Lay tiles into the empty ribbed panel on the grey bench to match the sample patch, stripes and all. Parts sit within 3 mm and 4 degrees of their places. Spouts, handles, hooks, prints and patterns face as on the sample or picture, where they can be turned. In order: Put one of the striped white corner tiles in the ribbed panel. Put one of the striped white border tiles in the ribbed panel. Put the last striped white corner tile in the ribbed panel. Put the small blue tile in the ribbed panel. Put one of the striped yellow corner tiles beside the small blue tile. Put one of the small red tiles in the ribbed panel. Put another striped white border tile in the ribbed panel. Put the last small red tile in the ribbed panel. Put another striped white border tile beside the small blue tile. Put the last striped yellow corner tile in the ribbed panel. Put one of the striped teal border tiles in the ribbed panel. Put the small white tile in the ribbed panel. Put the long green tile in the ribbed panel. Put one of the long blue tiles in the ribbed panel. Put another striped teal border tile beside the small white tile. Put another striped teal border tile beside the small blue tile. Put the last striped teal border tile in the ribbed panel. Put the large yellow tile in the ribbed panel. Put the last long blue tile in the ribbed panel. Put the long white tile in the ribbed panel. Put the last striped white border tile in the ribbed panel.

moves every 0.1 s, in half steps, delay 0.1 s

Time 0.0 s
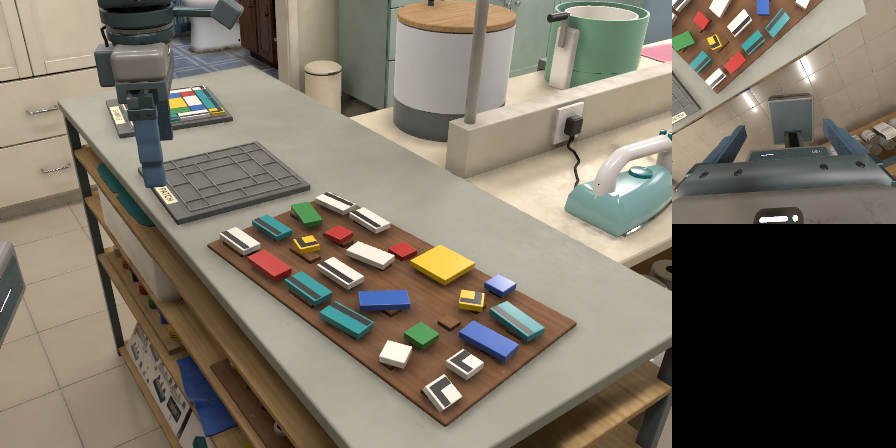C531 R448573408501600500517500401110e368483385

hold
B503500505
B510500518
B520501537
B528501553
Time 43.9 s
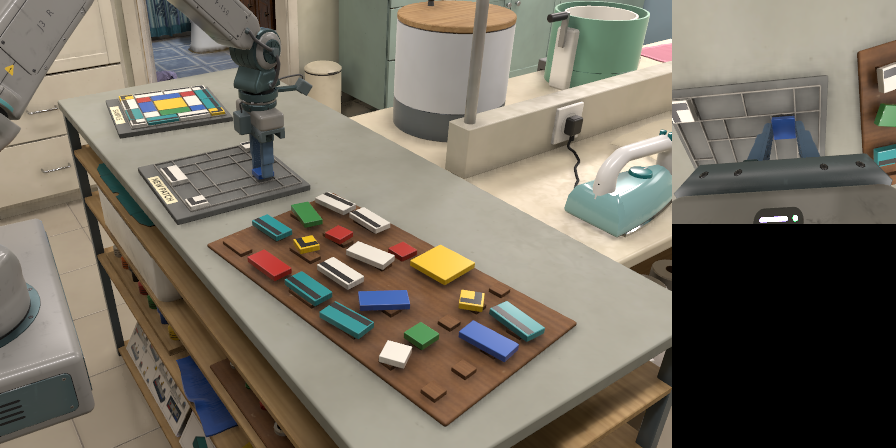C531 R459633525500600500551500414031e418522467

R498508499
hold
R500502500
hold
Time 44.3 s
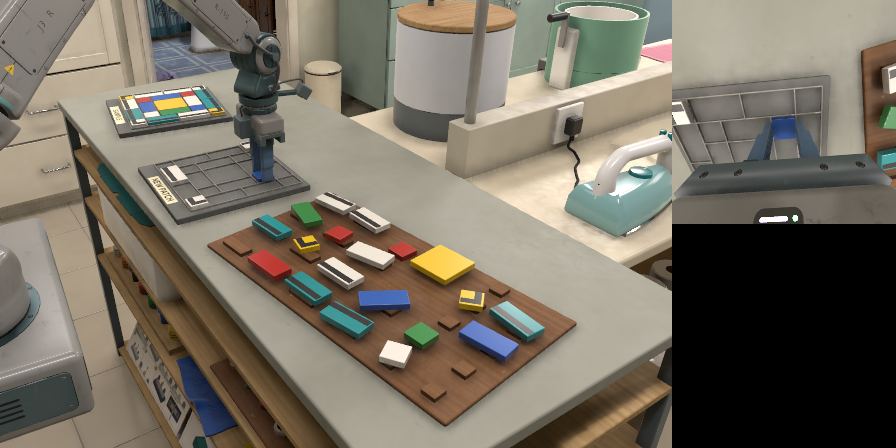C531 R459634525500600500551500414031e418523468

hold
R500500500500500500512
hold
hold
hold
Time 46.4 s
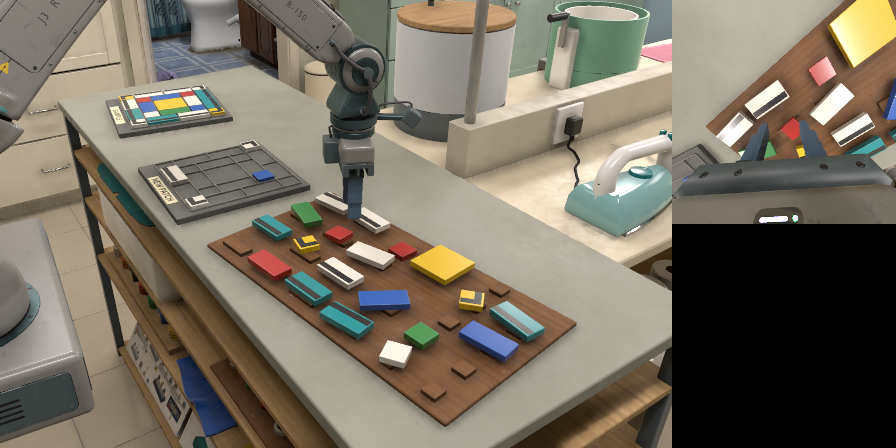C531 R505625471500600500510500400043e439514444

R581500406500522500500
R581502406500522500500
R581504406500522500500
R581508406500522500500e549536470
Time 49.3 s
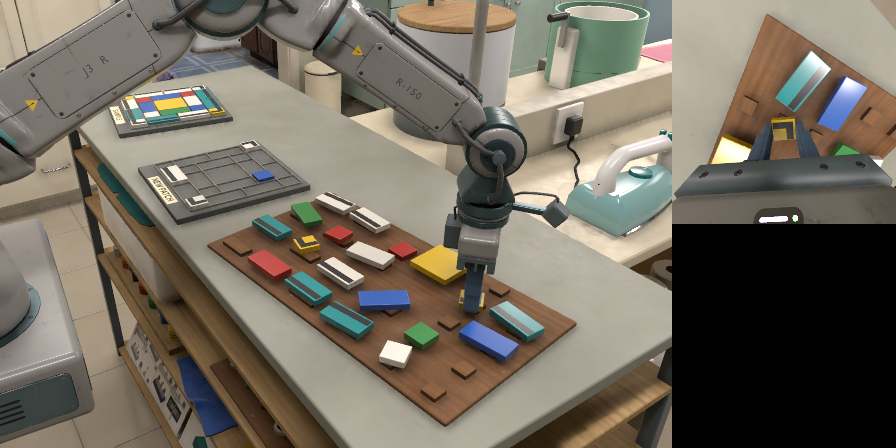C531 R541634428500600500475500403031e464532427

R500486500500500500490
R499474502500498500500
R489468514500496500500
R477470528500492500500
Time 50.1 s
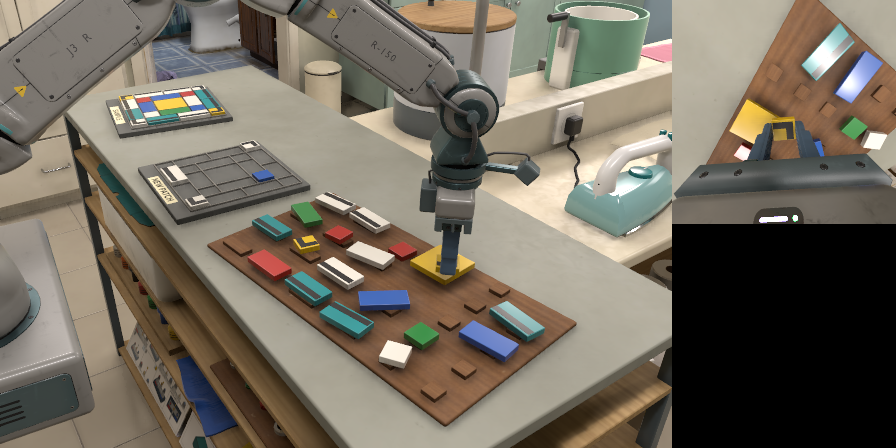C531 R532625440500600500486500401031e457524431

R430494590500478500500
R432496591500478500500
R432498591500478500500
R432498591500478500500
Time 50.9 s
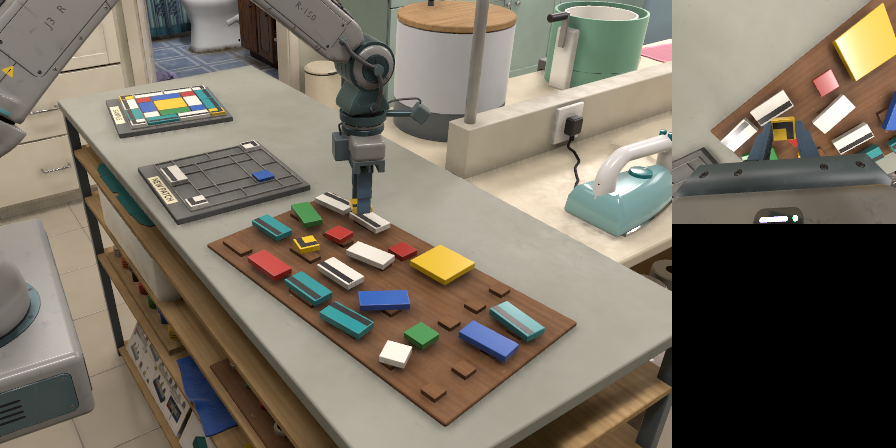C531 R501624483501600500521500402031e437515448

R432502591500478500500
R433504590500478500500
R433506590500478500500
R433510590502478501500
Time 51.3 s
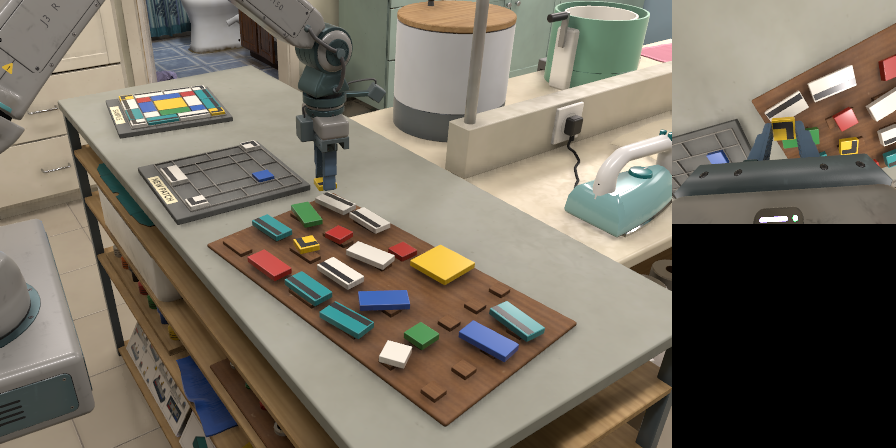C531 R486625503501600500537500407031e429517457

R439512582502480501500
R448514568500484500500
R459516551500488500500
R470516540500490500500
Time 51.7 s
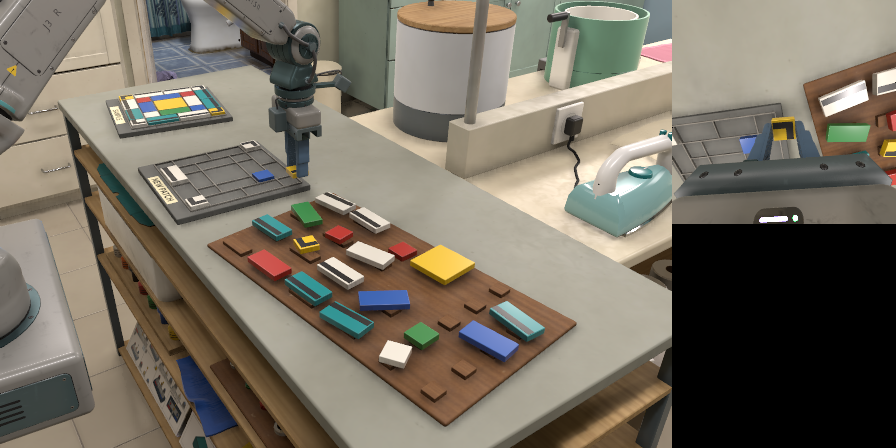C531 R474628518501600500549500413031e424521463

R483516525500494500500
R492512514
hold
hold
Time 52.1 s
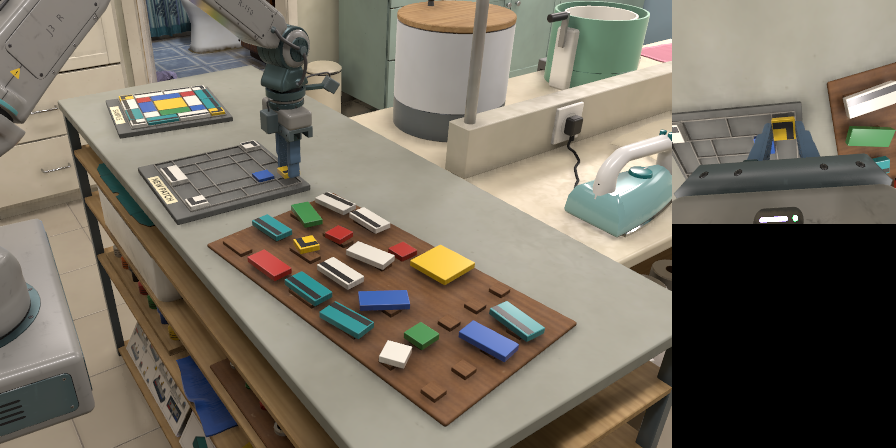C531 R472631522501600500551500414031e424524466

hold
R500500500500498500500
hold
hold
hold
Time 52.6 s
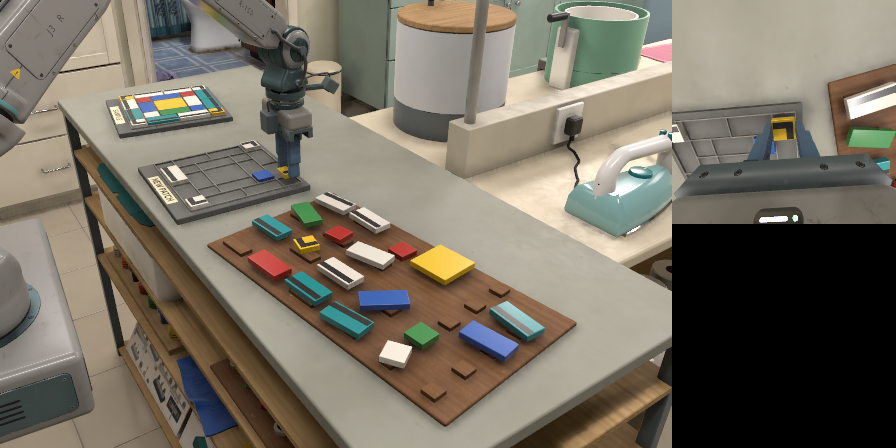C531 R472631522501600500552500415031e424524466

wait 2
R498506499
R500512497
R501514498
R500512500
R500508500
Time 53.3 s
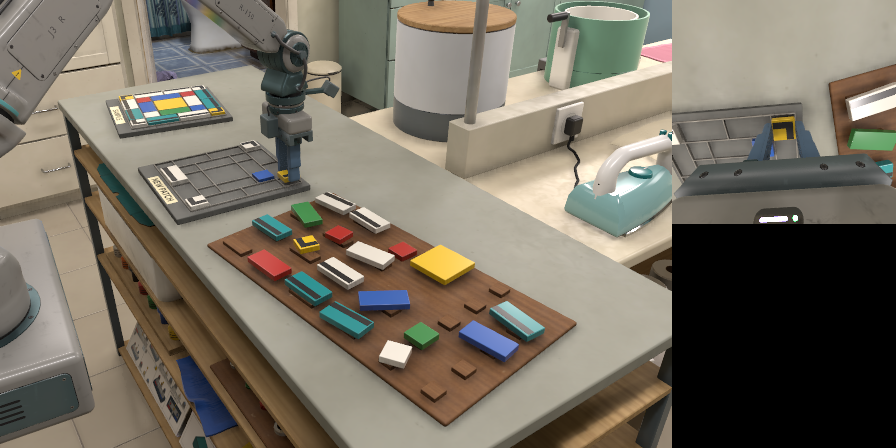C531 R472633522501600500552500415031e424525466

R500508500
hold
hold
hold
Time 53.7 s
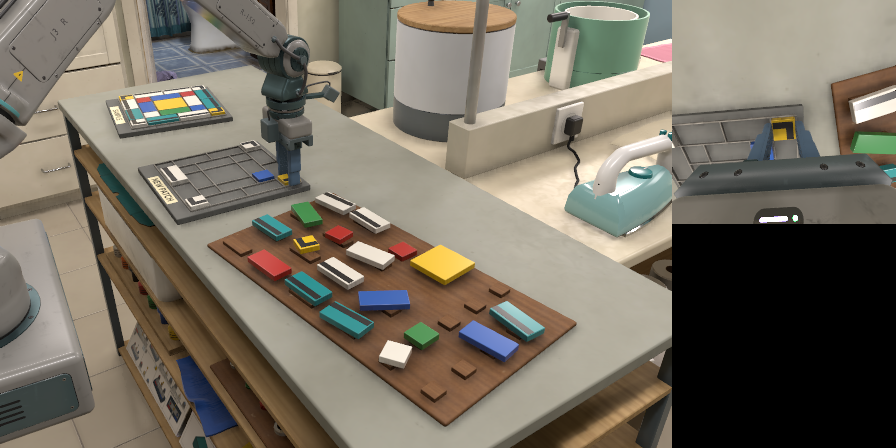C531 R472635522501600500552500415031e425526467

R500500500502500501512
hold
hold
hold
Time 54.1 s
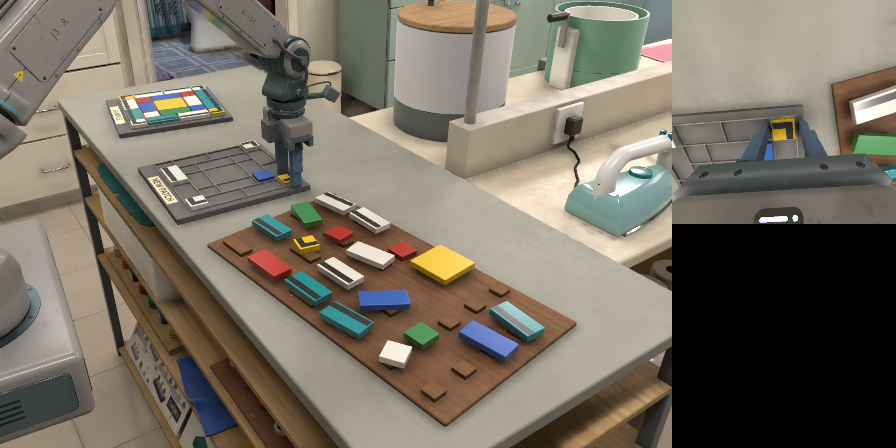C531 R472635522500600501552501415043e425526466

R498496499
R498486499
R501476498
R510470488
R523470472
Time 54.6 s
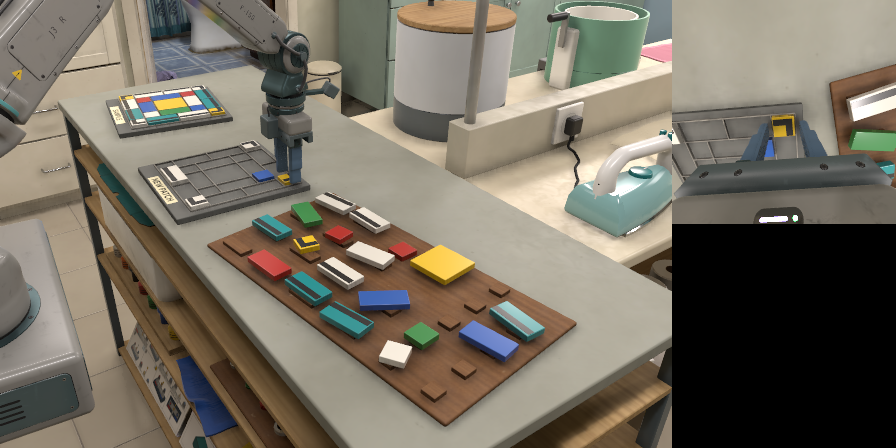C531 R472631522500600501552501415043e425523465

R539474452499498502500
R553480437497496500500
R564486423498496499500
R568488416501494498500
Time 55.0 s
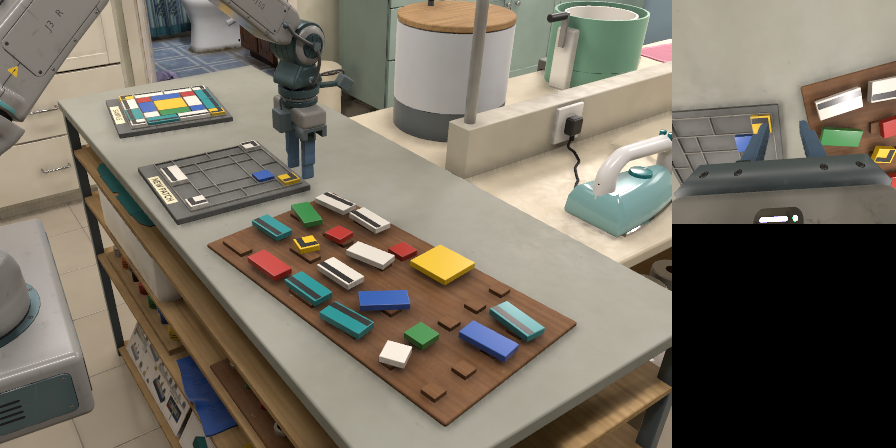C531 R480627512500600500553500415043e428520460

R570492413
R570496413500496500500
R570502413499496502500
R572506414499496502500
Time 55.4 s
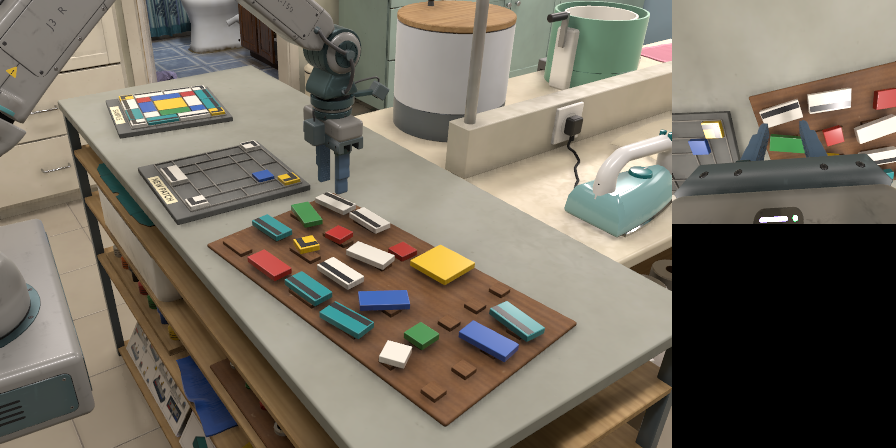C531 R495625494500600500556500417043e436516450

R572510414498496499500
R568512416498494499500e538510469
R561512424e535512472
R554514433500496500500e534514474
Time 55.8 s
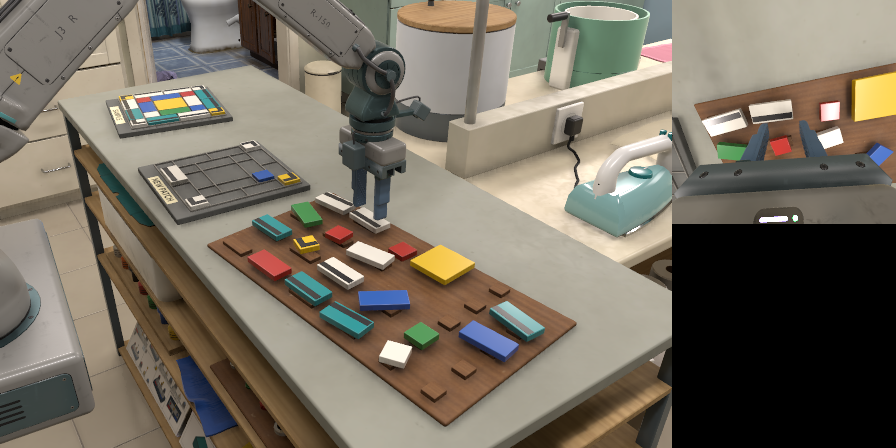C531 R510627475500600499559499419043e445518442

R541514449
R529510464
R518504478
R510502488
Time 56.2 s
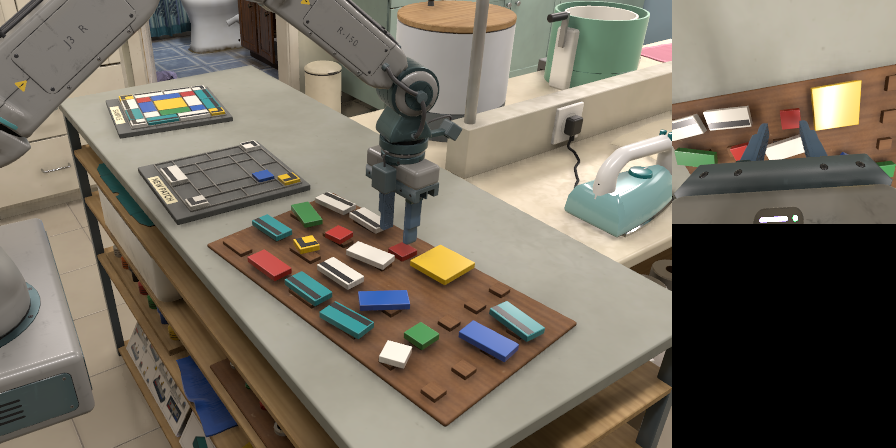C531 R519629462500600499560500420043e452521437

R504500495
hold
hold
R502512501501496498500
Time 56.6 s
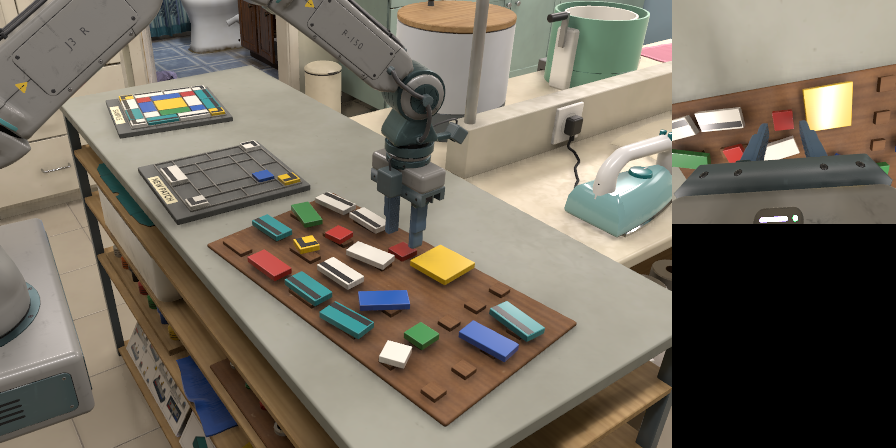C531 R520629461500600499560499420043e452521437

R503524500
R503526500500496500500
R503518500
R500512500
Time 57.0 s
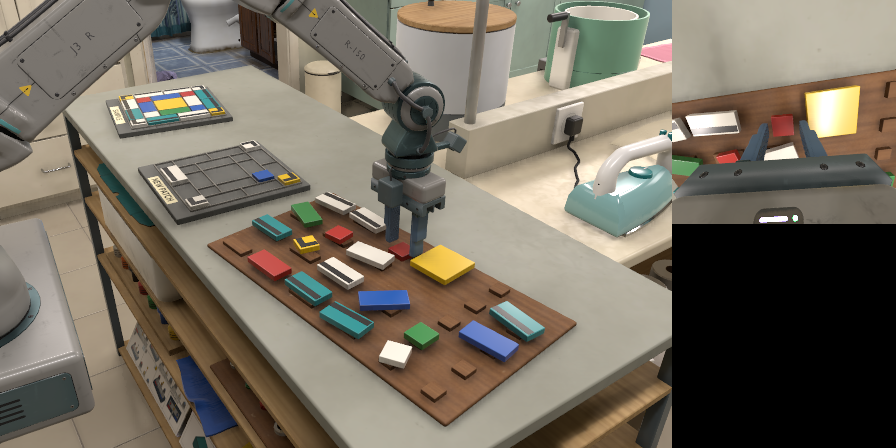C531 R521634461500600500563499422043e454524437

R500508500
R500504500
hold
R500500500500500500460
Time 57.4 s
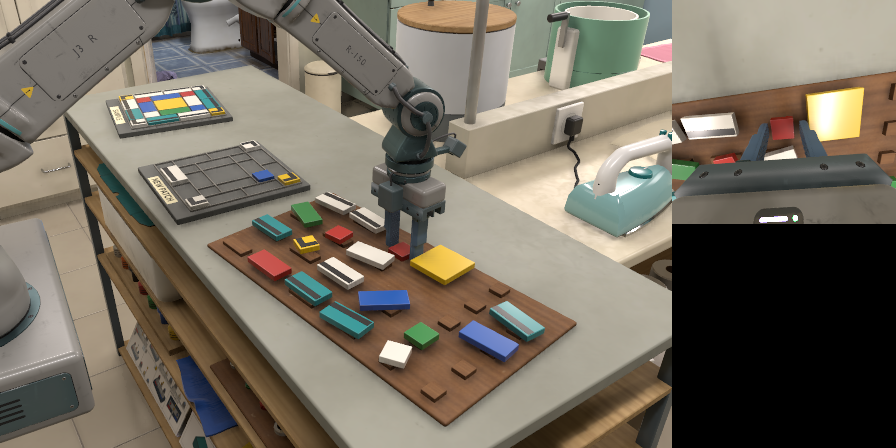C531 R521635461500600500563499422043e454524437

R500500500500500500460
R500500500500500500469
hold
R500498500
R500486500
R499474502
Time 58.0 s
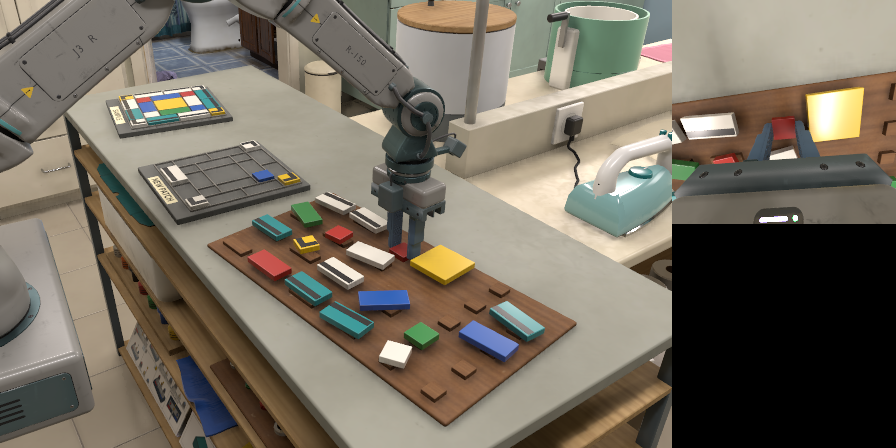C531 R521635461500600500563499422031e454524437

R488466511
R474464526
R460468547500502500500
R444476563500504500500
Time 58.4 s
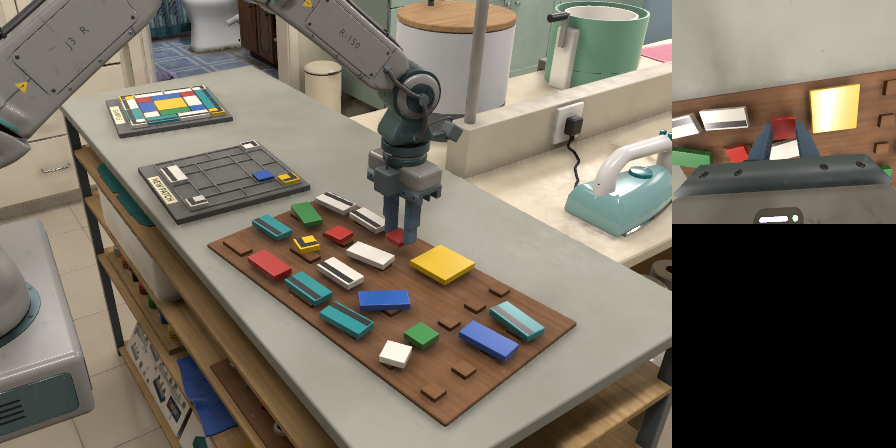C531 R518629464501600500563500422031e451520437

R436482574
R428486580500504500500
R425492584
R427496585500504500500
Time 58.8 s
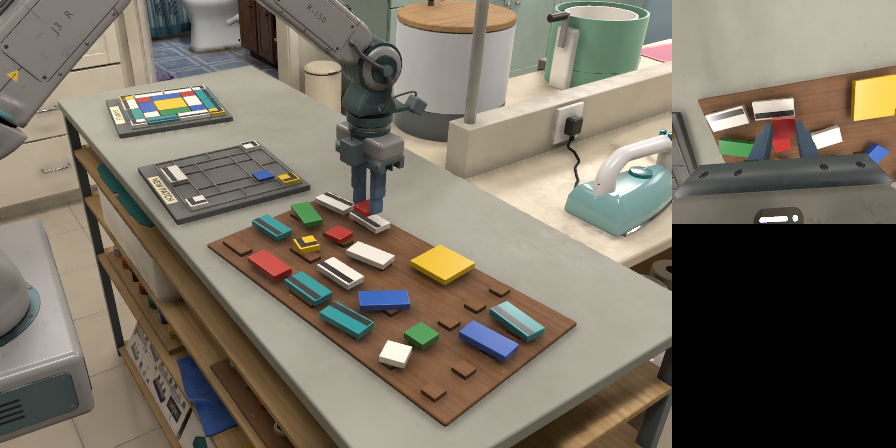C531 R503624482501600500560499420031e439515446

R427498585
R425498584502504501500
R425500584502504501500
R425500584500504500500
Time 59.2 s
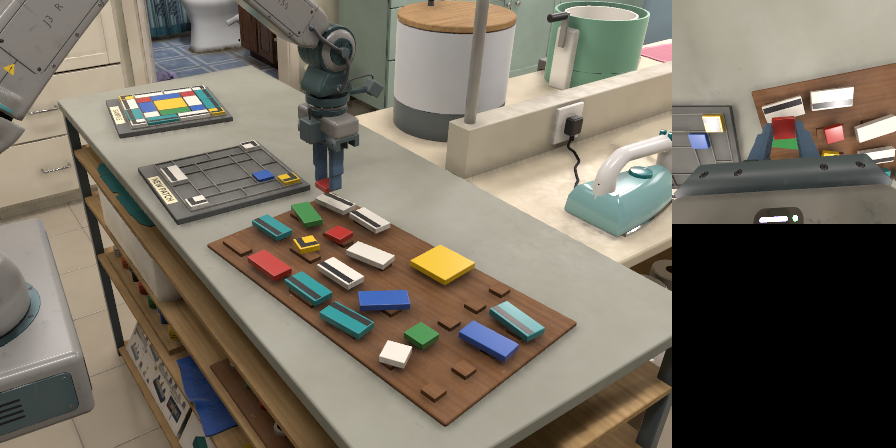C531 R489624498501600500558500419031e432515452

R427500585500504500500
R427500585500504500500
R426502582
R426504582500504500500
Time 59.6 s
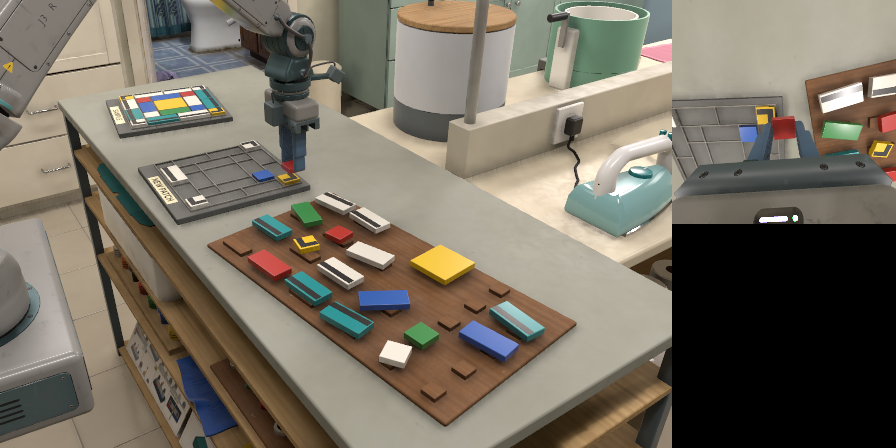C531 R473624517501600500556500417031e424518461

R426508582
R428510583502504501500e458534543
R434512575e462536541
R443514565501502498500e471534533
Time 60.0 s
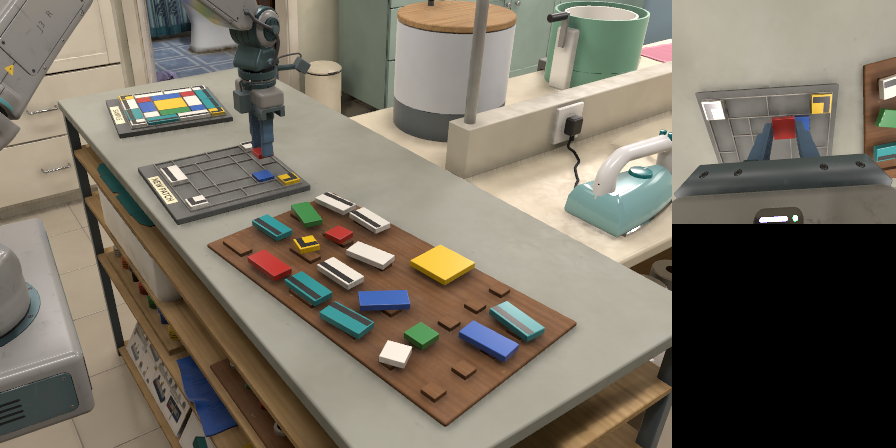C531 R457625535500600500553500415031e415524470

R458516549501502498500
R468516536502502501500
R480514522
R490512512
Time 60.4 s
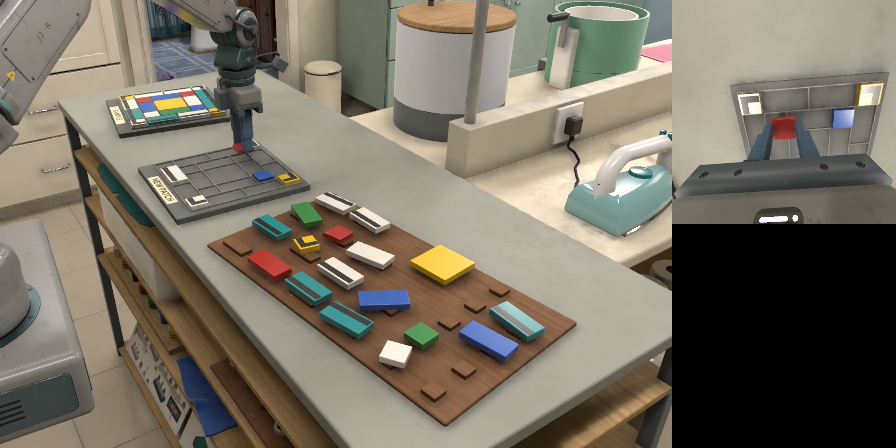C531 R446629547500600500552500415031e410532477

hold
R500502500
hold
hold
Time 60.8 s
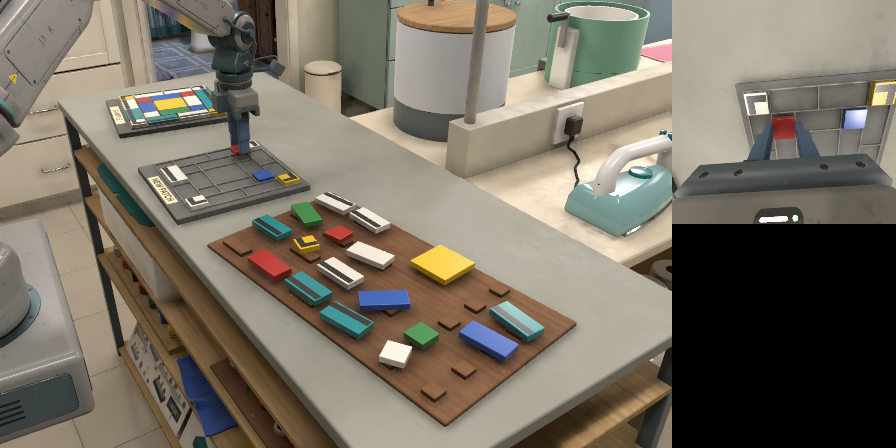C531 R446631548500600501552500415031e410532477

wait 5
R500504500498500499500
R500510500
R500512500
R500510500
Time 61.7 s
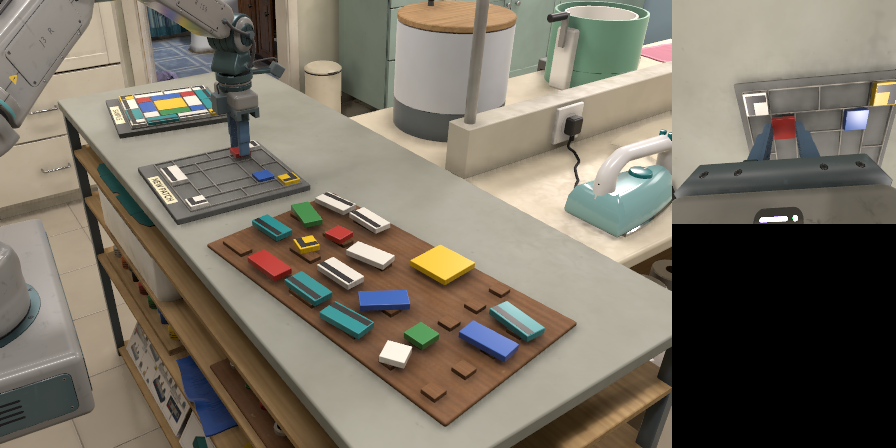C531 R445632548501600500552500415031e410533478

R500510500
R500508500
hold
R501502498
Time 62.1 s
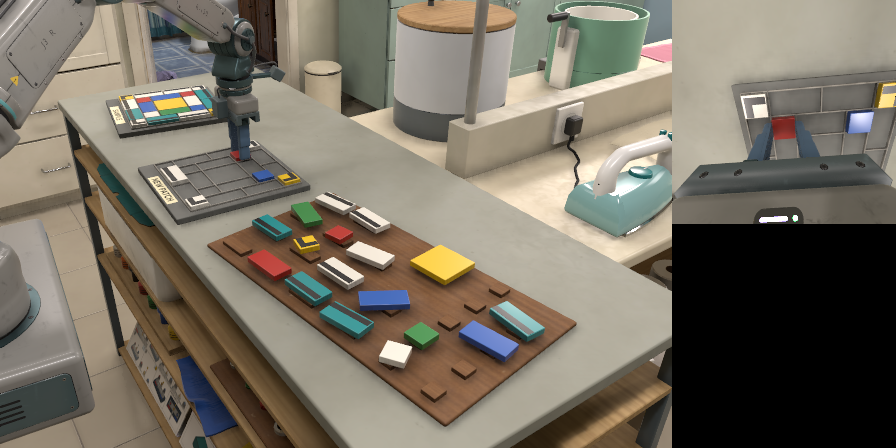C531 R445634548501600500552500415031e410534478

hold
R500500500
R500498500500500500512
hold
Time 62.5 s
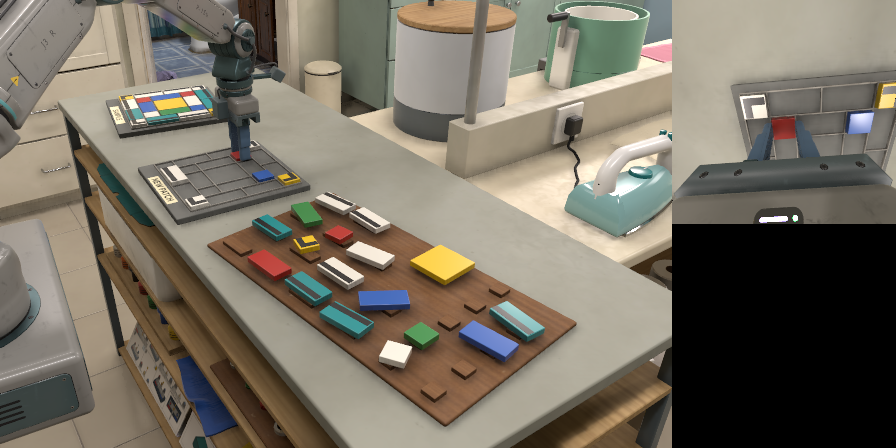C531 R446634548501600500552500415043e410534478

hold
R500500500
R500498500
R500488500
R501476498500502500500
R509470489500508500500
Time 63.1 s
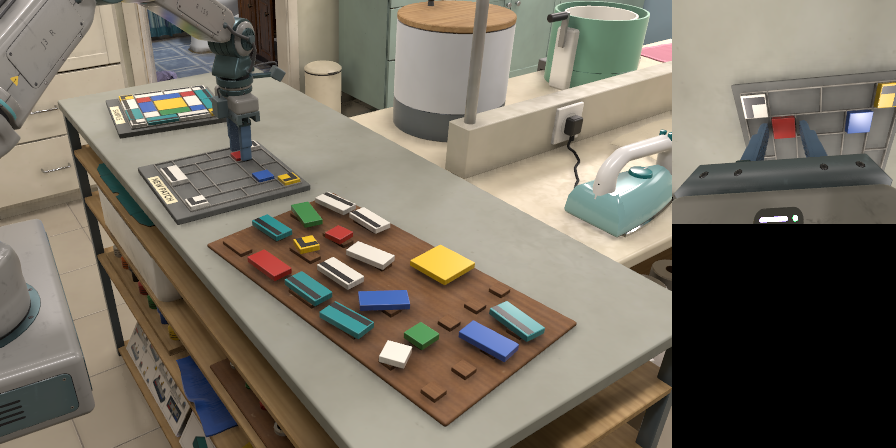C531 R446633548501600500552500415043e410534478

R522472476500516500500
R539476462500528500500
R550482448500540500500
R557486438500548500500
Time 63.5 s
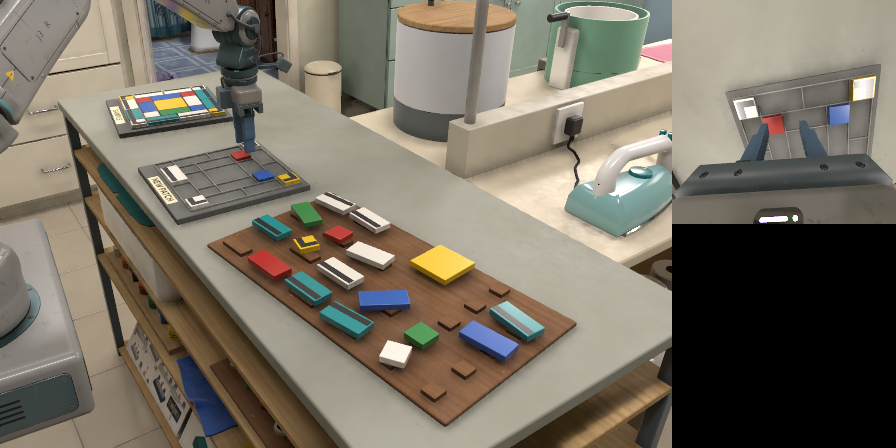C531 R451627542501600500537500407043e412527473

R565490432500550500500
R566494430500552500500
R566496430500554500500
R566500430500552500500
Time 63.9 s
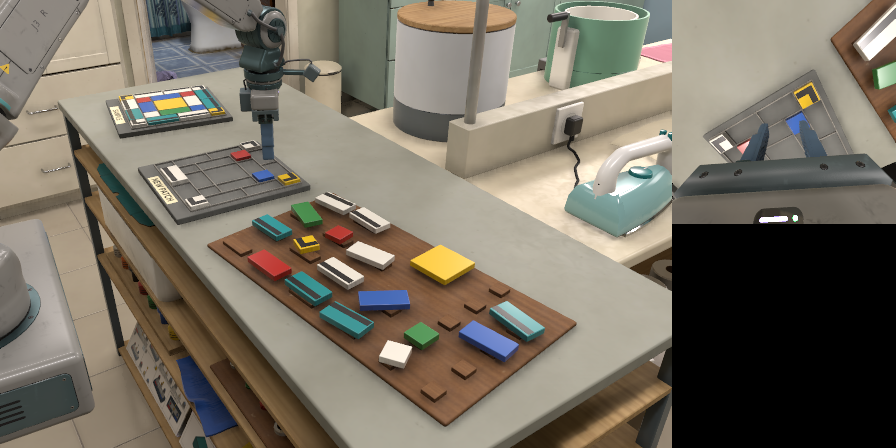C531 R463625529501600500505500400043e415523469

R568502431500552500500
R566506430500552500500
R565508432500552500500
R560510438500548500500
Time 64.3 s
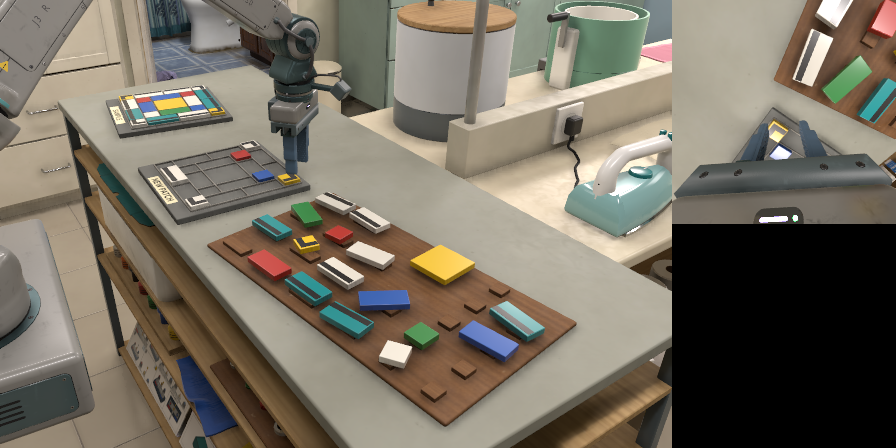C531 R480626512500600500461501408043e422521464

R551510446498540499500
R539510457498530499500
R528506471500522500500
R519504482500514500500
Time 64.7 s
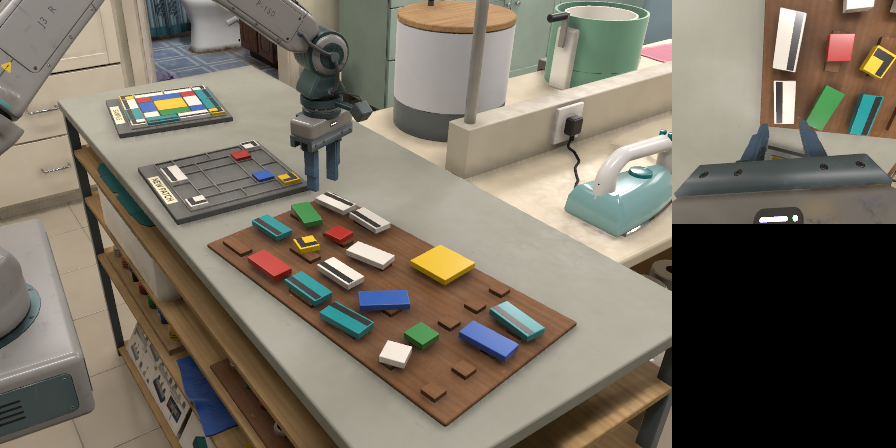C531 R490628502501600500437500422043e426522463

R510502490500508500500
R503500497
hold
hold
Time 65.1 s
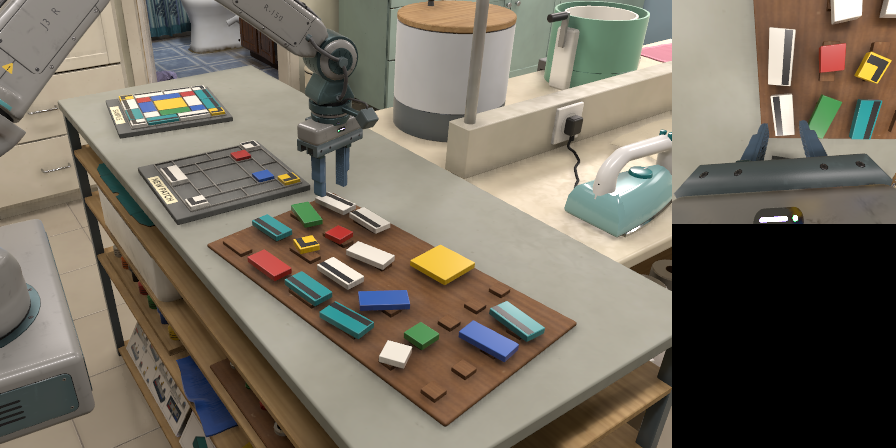C531 R492628500501600500433500426043e427522463

R499510502500502500500
R499522502
R500526500500502500500
R501520498
R500512500
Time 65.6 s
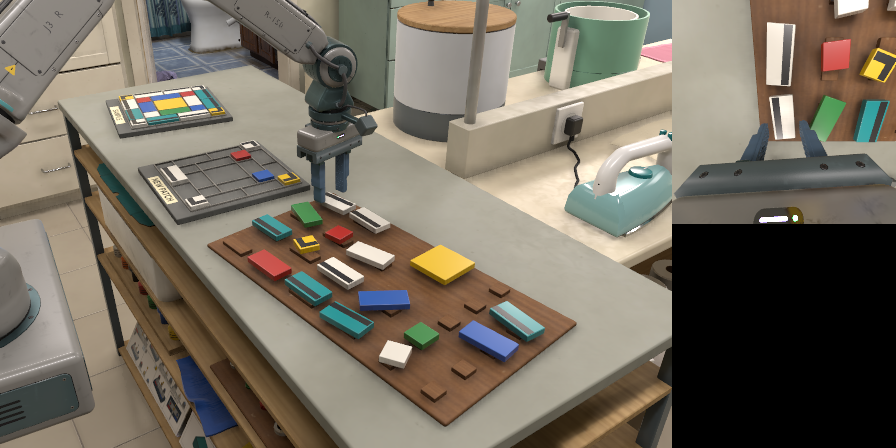C531 R492632500501600500432500427043e428524464

R500506500e495506509
Re494504508
R500502500500500500460
R501502498500500500460
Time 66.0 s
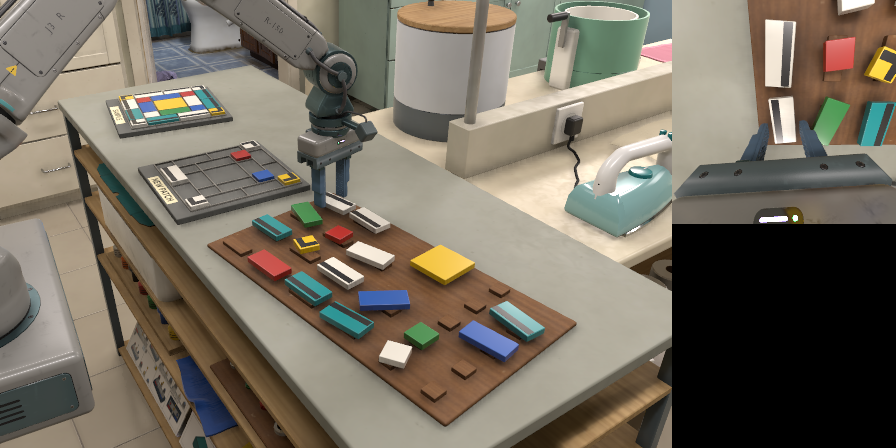C531 R492634500501600500432500427043e427525465

R501500498500500500468
R500500500
R500498500
R500486500
R499474502
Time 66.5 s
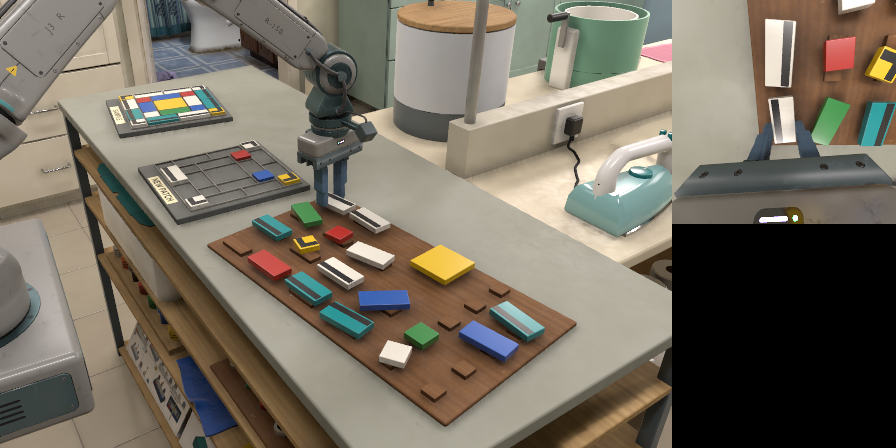C531 R492633500501600500432500427031e427525465

R487468510500492500500
R473470524500482500500
R455476541500472500500
R439482554500462500500
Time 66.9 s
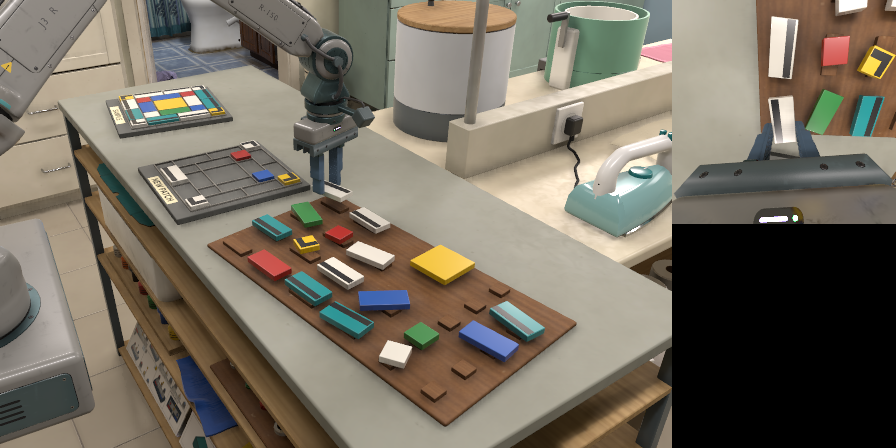C531 R488627503501600500439500421031e423521464

R426486566500452500500
R418490573500448500500
R417494574500446500500
R418496573500446500500
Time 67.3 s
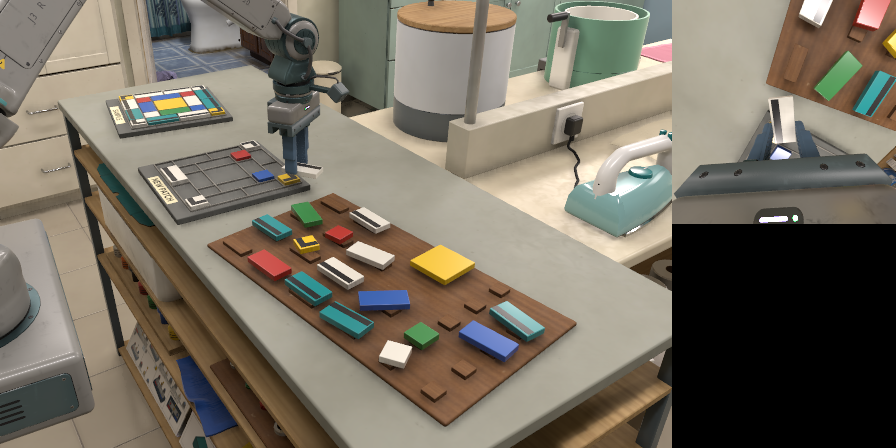C531 R472625518501600500470500404031e415520467

R418500573500448500500
R417504574500448500500
R417506574500446500500
R418508573502448501500
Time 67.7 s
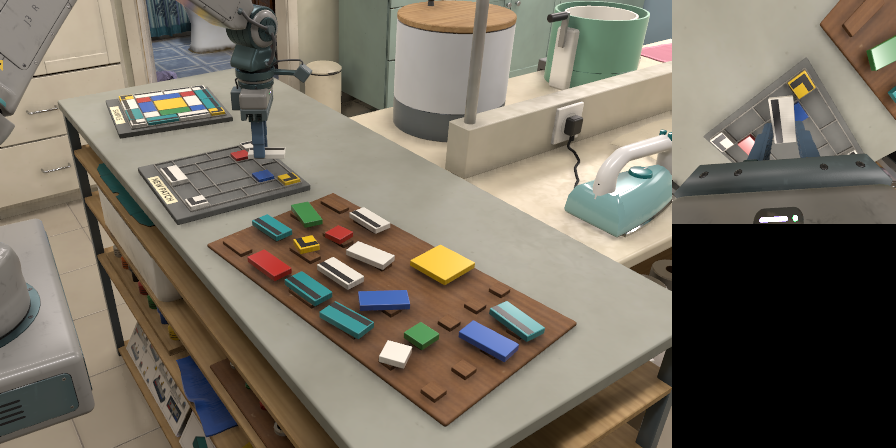C531 R456625532501600500505500400031e410522470

R426512566502452501500
R436516557500458500500
R451516542500468500500
R465516531502478501500
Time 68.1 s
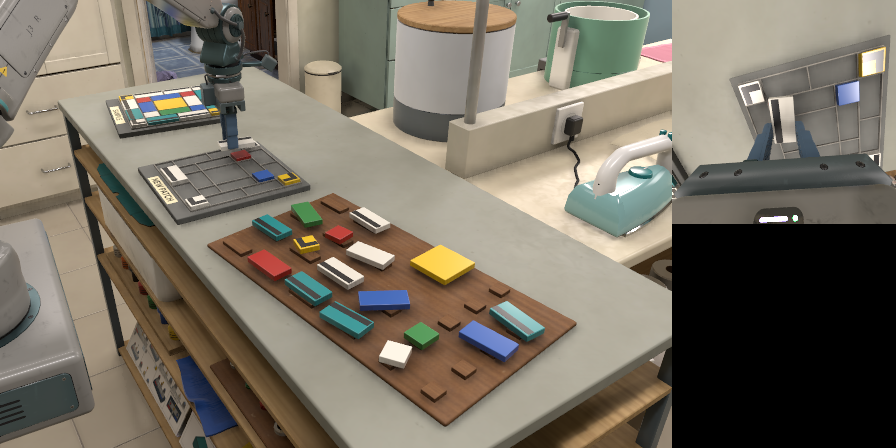C531 R438628548501600500544500410031e405530477

R479514519502486501500
R488512511500492500500
hold
hold
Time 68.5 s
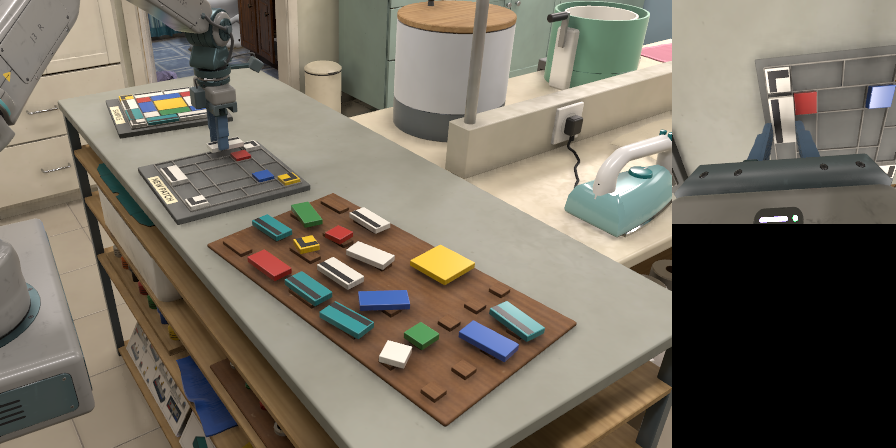C531 R434631552501600500552500414031e404532479

hold
hold
hold
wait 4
R502504501
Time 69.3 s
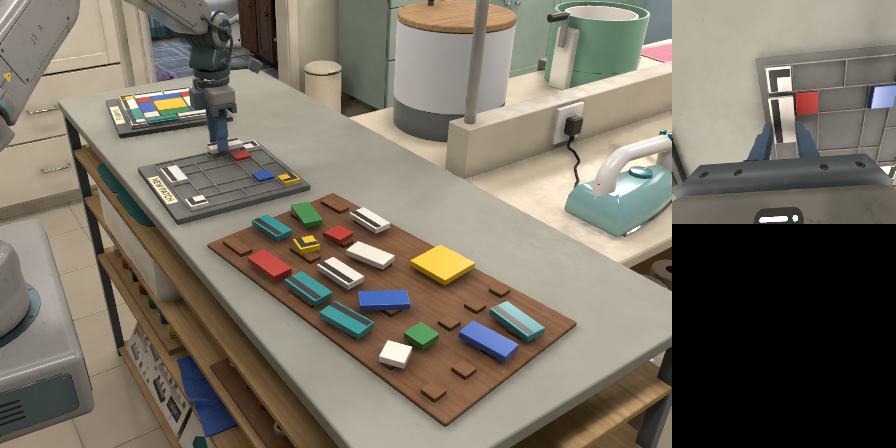C531 R434631552501600500552500414031e404532479

R502510501
R502512501
R500510500
R500510500
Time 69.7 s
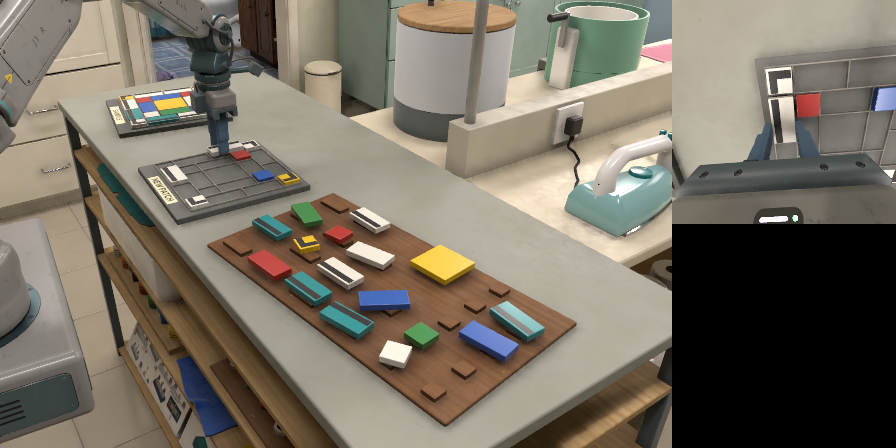C531 R434633552501600500552500414031e405534479

R500508500
R500504500
hold
hold
R500500500500500500512
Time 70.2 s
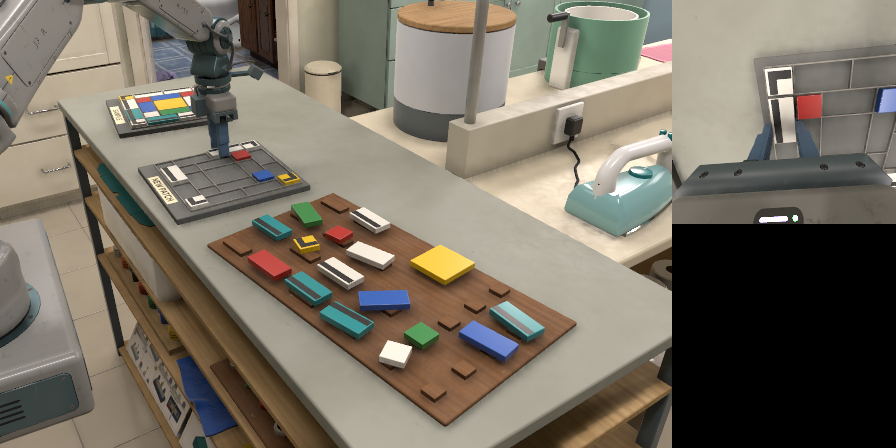C531 R434634552501600500552500414031e405534480

hold
hold
hold
R501492498
R501480498
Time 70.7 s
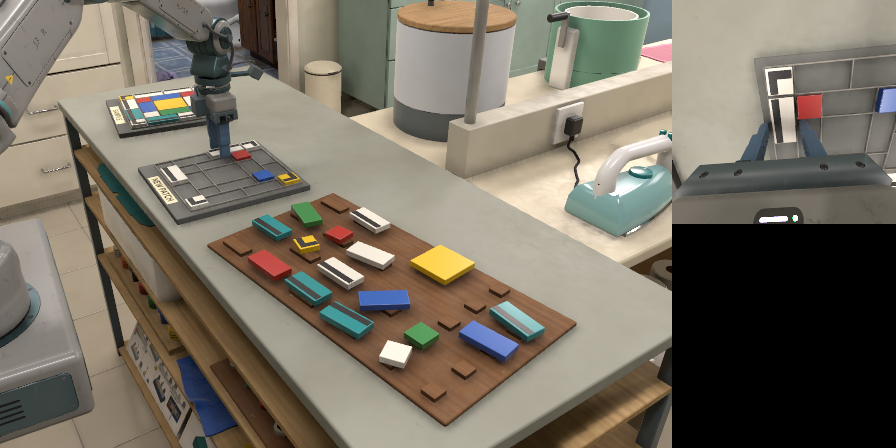C531 R434634552501600500552500414043e405534480

R506472492
R515470478500498500500
R529474461500496500500
R544478443500494500500
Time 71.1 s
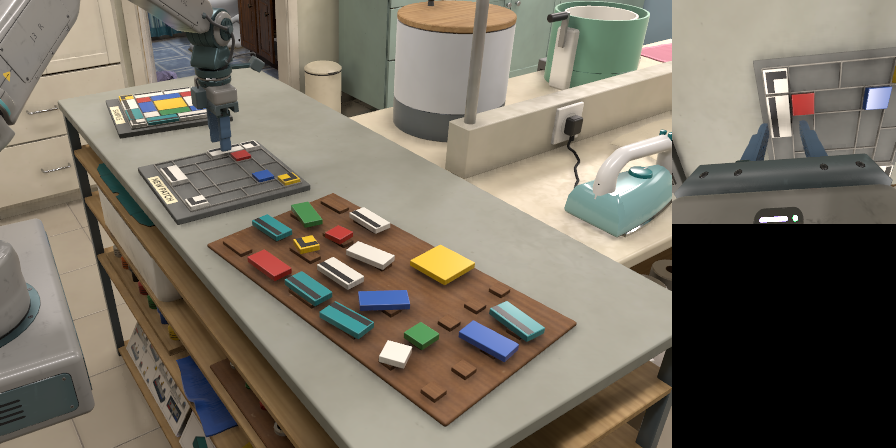C531 R436629550501600500552500415043e405530477

R555484429500492500500
R564488418500492500500
R566492412500490500500
R567494410500490500500
